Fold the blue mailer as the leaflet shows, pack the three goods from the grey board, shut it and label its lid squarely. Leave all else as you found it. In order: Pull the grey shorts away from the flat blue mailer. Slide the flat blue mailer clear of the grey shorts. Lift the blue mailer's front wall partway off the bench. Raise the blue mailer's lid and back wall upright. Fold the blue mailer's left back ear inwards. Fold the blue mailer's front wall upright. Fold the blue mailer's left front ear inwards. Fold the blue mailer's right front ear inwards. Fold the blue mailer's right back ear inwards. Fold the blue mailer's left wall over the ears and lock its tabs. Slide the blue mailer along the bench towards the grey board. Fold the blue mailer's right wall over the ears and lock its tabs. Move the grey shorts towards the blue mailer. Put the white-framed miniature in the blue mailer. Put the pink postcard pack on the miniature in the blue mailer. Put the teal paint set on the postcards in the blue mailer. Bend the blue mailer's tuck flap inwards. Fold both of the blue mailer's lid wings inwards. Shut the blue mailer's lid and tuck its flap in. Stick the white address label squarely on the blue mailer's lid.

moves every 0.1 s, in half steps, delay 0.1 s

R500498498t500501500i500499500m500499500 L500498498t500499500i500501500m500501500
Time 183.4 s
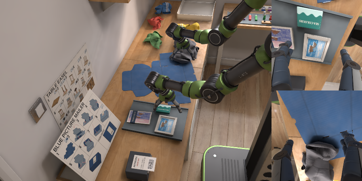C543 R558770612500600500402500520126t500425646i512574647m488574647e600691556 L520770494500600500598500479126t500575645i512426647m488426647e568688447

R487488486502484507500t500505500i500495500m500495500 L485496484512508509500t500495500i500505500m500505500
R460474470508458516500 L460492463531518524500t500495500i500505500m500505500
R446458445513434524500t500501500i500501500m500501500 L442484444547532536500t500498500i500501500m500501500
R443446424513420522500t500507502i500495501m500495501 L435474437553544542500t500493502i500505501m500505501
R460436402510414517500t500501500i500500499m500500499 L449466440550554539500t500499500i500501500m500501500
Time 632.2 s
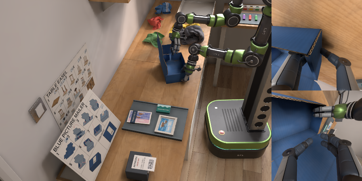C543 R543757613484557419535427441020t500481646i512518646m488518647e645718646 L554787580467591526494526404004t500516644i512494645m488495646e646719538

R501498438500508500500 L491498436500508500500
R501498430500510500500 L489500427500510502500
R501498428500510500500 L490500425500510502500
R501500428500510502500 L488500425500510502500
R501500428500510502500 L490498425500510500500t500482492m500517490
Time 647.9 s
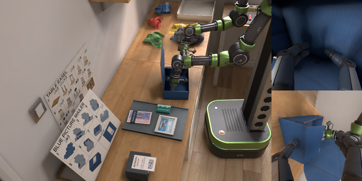C543 R556768594478532408520409464097t500442645i512556647m488556647e655719646 L533788562492589545481543412040t500529645i512472647m488472646e624715540

R496508493513504499500t500514501i500488500m500489500
R496510493513504497500t500513501i500488500m500489500
R494508492513502497500t500512500i500488500m500488500
R494508490513502497500t500512500i500495500m500495500 Lt500525502
R494508490513502499500t500511500i500495500m500495500
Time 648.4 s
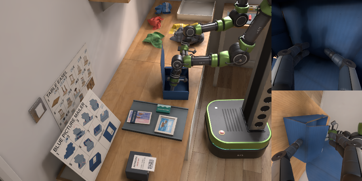C543 R555770594476540412517412455068t500453646i512538647m488539647e655719646 L533788562492589545481543412040t500529645i512472647m488472646e624715540

R494508490515504499500t500502500i500498500m500498500
R496508491515504499500t500509499i500492499m500492499
R496508491515504498500t500519497i500485497m500485497
R496510493515504498500t500526494i500481495m500480495
R494508490515504498500t500522496i500486497m500486497
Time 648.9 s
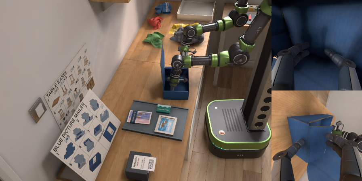C543 R555771593475550417515417446051t500460645i512528646m488529646e655719645 L533788562492589545481543412040t500529645i512472647m488472646e624715540

R494506490515504498500t500500502i500511503m500510503
R495508488515504498500t500493503i500517504m500515504
R497510489515504498500t500491503i500517503 Lt500523502
R498514491517504496500t500493502i500507501
R498514493521504497500i500502500 Lt500522502
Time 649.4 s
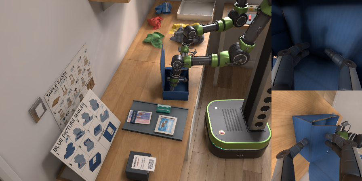C543 R554773593473559424512424436048t500467645i512532647m488531647e654719645 L533787562491589545481543412041t500530645i512472647m488472646e624715540

R497512495523506498500
R497510495525506498500
R497510495526508496500t500501500i500499500
R499512494528508497500t500503499 Lt500521503
R499514494528508497500
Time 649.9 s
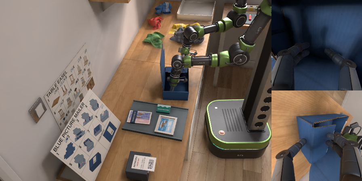C543 R554775592472571435508434425053t500463647i512534647m488532647e652719643 L533787562492589545481543412041t500530645i512472647m488472646e624715540

R499510496521506497500i500499500
hold
hold
Ri500499500
Ri500498500
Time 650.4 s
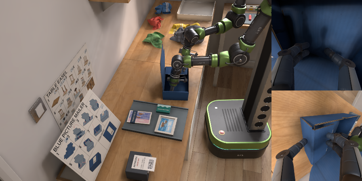C543 R554777592471579446504445417051t500465646i512534647m488532647e649719642 L533787561492589545481543412040t500529646i512472647m488472646e624715540

hold
Lt500521502
hold
R498504500
hold
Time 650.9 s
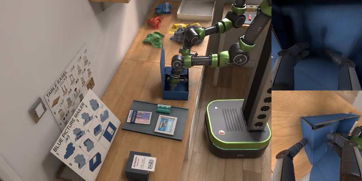C543 R554777592471579446503445417050t500465646i512533647m488532647e649719642 L533787561492589545481543412040t500529646i512472647m488472646e624715540

Lt500521501
hold
hold
R500506500513502497500t500505500m500494500
R502510499526506496500
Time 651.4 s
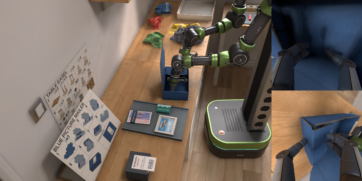C543 R554777592471579446503445417050t500466646i512533647m488532647e649719642 L533788562492589545481543412040t500529645i512472647m488472646e624715540

R503512497532508496500t500506500m500494500
R501514496532508496500t500499500m500494500
R500516498526508496500m500494500 Lt500520502
R500516500519506497500m500498500
R500516500513504499500t500509498i500496499m500496499 Lt500520503
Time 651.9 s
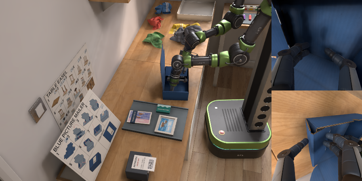C543 R555780592471589464498462408043t500468646i512532647m488524647e645718639 L533788562492589545481543412040t500529645i512472647m488472646e624715540

R501516504511502499500t500509498i500496499
R501516504509502498500
R501516506509502498500
R499514506510500500500i500496500m500495499
R499510504511498505500i500497500
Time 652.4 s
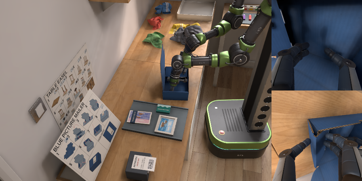C543 R555782592471591470496468405035t500476644i512531646m488525647e643718637 L533788561492589545481543412040t500529645i512472647m488472646e624715540

R497508503510494511500
R497508503509492513500m500496499
R498510508508494510500
Rt500502500i500495499m500494499
Rt500503500 Lt500521502
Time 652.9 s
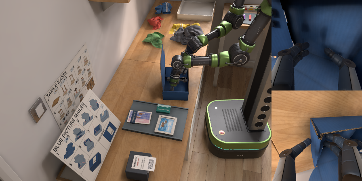C543 R555783593466591475501474404034t500477644i512531647m488524647e645718637 L533788561492589545481543412040t500529646i512472647m488472646e624715540

R497504503500500502500t500503500i500494499m500493499
Rt500504499i500493499m500492498
Rt500504499i500492499m500491498
Rt500505499i500492499m500490498
R498502500t500505499i500491499m500490498 L498502500500500500500
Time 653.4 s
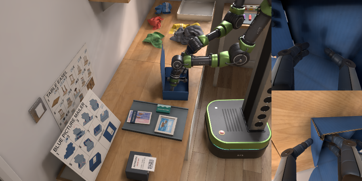C543 R554783593465590475502474403025t500482643i512527646m488521646e645718637 L533788561492589545481543412040t500529645i512472647m488472646e624715540

Rt500506498i500491498m500490497 Lt500522502
R500500500t500506498i500492498m500489497 L498502500t500521502
Rt500507498i500493498m500490497
R502498500t500508498i500494499m500490497 Lt500516501
Rt500508497i500494499m500490497 Lt500514501
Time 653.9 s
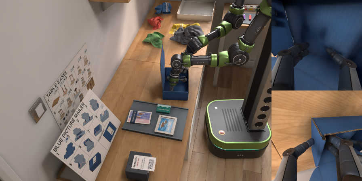C543 R554784593465590475502474403013t500486642i512519645m488515646e645718637 L532787562492589544481542411045t500535647i512472647m488472646e624715540

R503498503t500509497i500494499m500490497 Lt500512501
R504500507t500510496i500494498m500489496 Lt500510500
R504502509m500489496 Lt500509500
R504506509t500510496i500493498m500487495 Lt500508500
R504510509t500510496i500492498m500485495 Lt500507500
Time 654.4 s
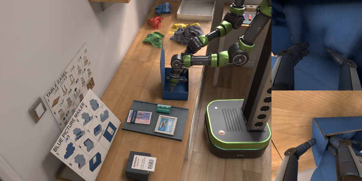C543 R554784594465590475502474403008t500490642i512517645m488514646e646718638 L532787561491589544481542411046t500535647i512472647m488472646e624715540

R504514507t500511496i500490497m500484494 Lt500506501
Rt500511495m500483493 Lt500505501
R503512505t500511495i500489496m500482492 Lt500505501
Rt500511495i500489496m500481492 Lt500504500
Ri500488496m500480492 Lt500503500
Rt500511495 Lt500502500
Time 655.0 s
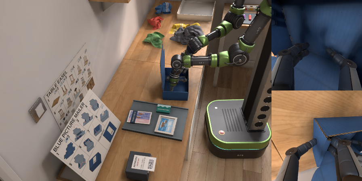C543 R554785594464590475502474404003t500493641i512515645m488513646e646718638 L532787561491589544481542411044t500534646i512472647m488472646e624715540

Lt500501501
L506494499502500500500t500494500i500506500m500507500
L508468494501504504500t500488500m500510501
L508440492506506508500t500487499i500506499m500504500
L510418492516508512500t500493500i500506500m500505500
L517410498529510515500t500497499i500503499m500503499
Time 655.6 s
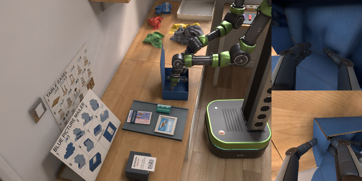C543 R554785594464590475502474404003t500493641i512515645m488512646e646718638 L533783560490589545479543412028t500523646i512477647m488479647e627716539

L524406504541512516500t500493497i500507498m500508498
L526406521550516516500t500497499i500502499m500501499
L521412547552516515500t500493498i500504499m500504499
L519424575550516514500t500491497i500507498m500506498
Rm500480491 L513440598547516512500t500502501i500499501m500499501
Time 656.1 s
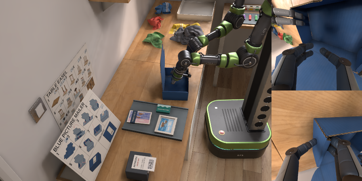C543 R554785594464590475502474404003t500493641i512515645m488512646e646718638 L536765563486572568466561428015t500516644i512483645m488484645e636718536

L507462613539514508500t500507503m500496502
L498492623532512506500
L493520620522510503500
L493538605516508502500t500501500
L493540579510504500500
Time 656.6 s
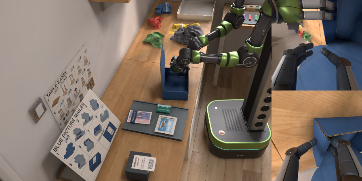C543 R554785594464590475502474404003t500493641i512515645m488512646e646718638 L538758585490551585457575450019t500519646i512483646m488482647e636718537

L497528547
L499514522
hold
hold
Rm500479490
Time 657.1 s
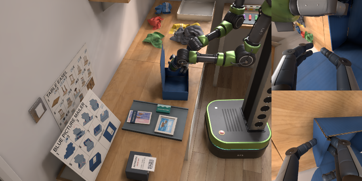C543 R554785594464590475502474404003t500493641i512515645m488512646e646718638 L537763596492547588456577455019t500519645i512483646m488482647e634718539

hold
hold
L503514503502500500500
L505528505504502499500
L507538506
L505536505
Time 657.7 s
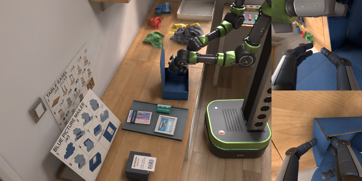C543 R554785594464590475502474404003t500493641i512515645m488512646e646718638 L537765596492546588456578455019t500519645i512483646m488482647e634718539

L505532503
L504530501
R503510503500500498500 L502530499
L505534497
R503510503t500510496m500479490 L507538498t500508503
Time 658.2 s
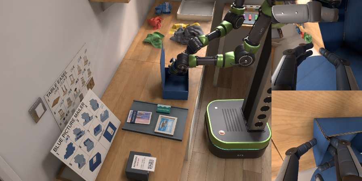C543 R554785595464590475502474404003t500493641i512515645m488512646e646718638 L537770596492545589455578457013t500513643i512483646m488482647e633717539

L509540496t500512504
L511544497t500517506
L511544497t500522508
L513540497t500527509
L513534499t500532510
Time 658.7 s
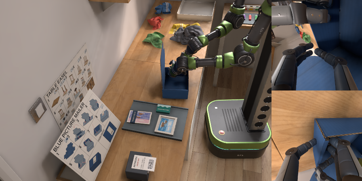C543 R554785595465590475502474403003t500493641i512515645m488512646e646718638 L536774596492544589455578457002t500502638i512483646m488482647e631717539

Lt500527507
Lt500502500
Lt500492498i500503499m500501500
Lt500483495i500507498m500506498
R502498500500500500500 Lt500479493i500512496m500511496
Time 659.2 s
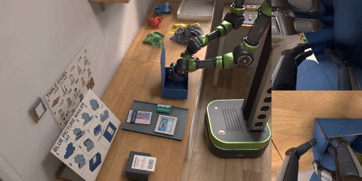C543 R554785595465590475502474404003t500493641i512515645m488512646e646718638 L537779595493545589456578456032t500529647i512478647m488482647e631717539

Lt500481492i500514495m500512495
Lt500486495i500515495m500512496
R502500500 Lt500489497i500516495
R502498500 Lt500491497m500513495
Lt500491497i500516494
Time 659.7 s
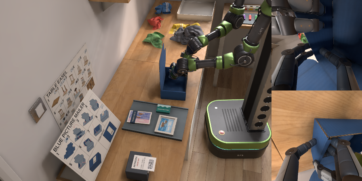C543 R554785595465590475502474403004t500493641i512515646m488512646e646718638 L537778595493546588456578456016t500516643i512479647m488486646e632717539

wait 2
Rt500507498i500491497m500485493 L502480500t500492498i500513495m500510496
R502500500t500502499i500497499m500495498 L500458500t500494499i500512496m500509497
R502502500t500499500i500501500m500501500 L499436498t500497500i500508497m500506498
R502506499500502500500t500498500i500502500m500502500 L500428492t500500501i500502500m500498501
R503504497t500497500i500503499m500503499 L505426481498500500500t500507503i500494503m500489503
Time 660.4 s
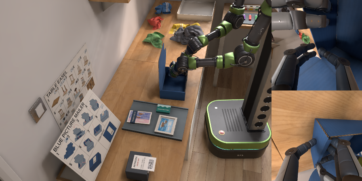C543 R554785595465590475502474403006t500492641i512517646m488513646e646718638 L537773595493546588456578456005t500512643i512488644m488493644e633717539

R503500495500504500500t500495501i500504500m500505500 L507430465494498501500i500494502
R501496494t500483502i500512500m500514500 L510446451489496501500
Rt500482503i500509501 L510468461
Rt500487502
hold
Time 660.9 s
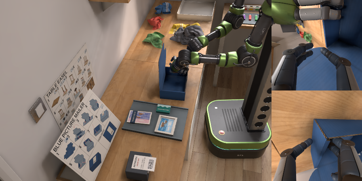C543 R554785594464590476500474403032t500477644i512526646m488524646e646718638 L538761588491550586456576452020t500519646i512482646m488483646e637718538

R502498500t500498501
hold
hold
R502498499500502500500 L509490473493496502500
R503494497 L516480442485494502500
